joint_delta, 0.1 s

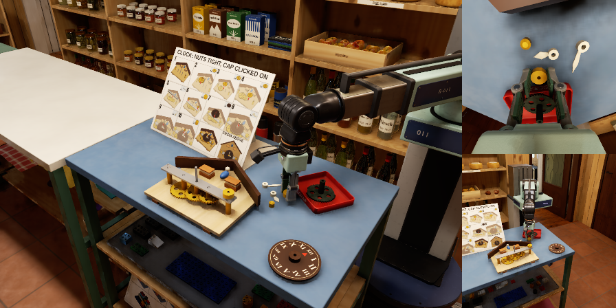R joints 27 90 78 78 0 -90 13, 600 -281 27, 0 0 -100, -64 -77 0, 27. Torso joints 584. Base. Camera 1303 66 621, -67 -52 -53, -61 79 0

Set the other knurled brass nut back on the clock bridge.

R513528512512502468407492
